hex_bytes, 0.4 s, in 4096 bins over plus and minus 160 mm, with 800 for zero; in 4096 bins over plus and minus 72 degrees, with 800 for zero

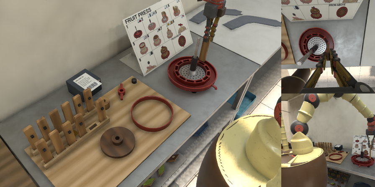R 323 678 1015, 0 100 0, 70 0 71, 11. Base. Camera 884, 1 72 69, 100 -1 0

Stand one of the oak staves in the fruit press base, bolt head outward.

7F080586F800800800F09800800800
